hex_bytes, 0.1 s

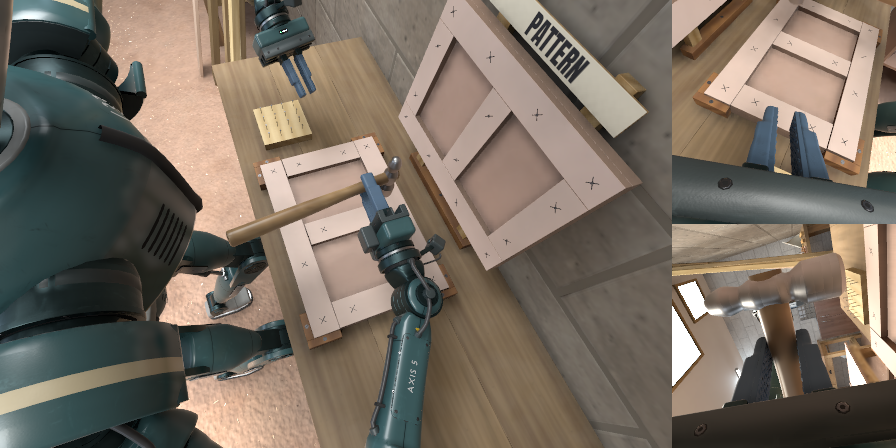R 76 472 301, -33 -4 94, -6 100 2, 23. L -39 481 539, 47 58 -67, -82 1 -57, 13. Base. Camera 646, 4 90 43, 100 -5 0

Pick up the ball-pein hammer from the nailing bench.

800800800800800800FFF800800800800800800E0E80088B805
